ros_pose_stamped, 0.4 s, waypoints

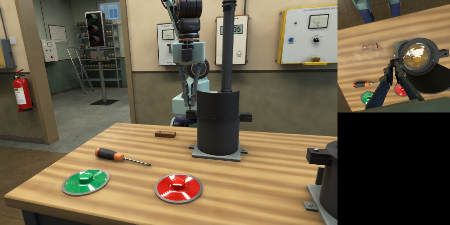R 402 67 171, 0 0 -100, -12 99 0, 7. Camera 1094 252 341, -90 -34 -28, -34 94 -4
pose: {position: {x: 0.4016, y: 0.0670, z: 0.1707}, orientation: {x: 0.062, y: -0.998, z: -0.001, w: 0.002}}
gripper: {position: 0.0073}

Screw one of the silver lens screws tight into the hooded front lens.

pose: {position: {x: 0.4020, y: 0.0658, z: 0.1639}, orientation: {x: 0.061, y: -0.998, z: -0.003, w: 0.006}}
gripper: {position: 0.0000}
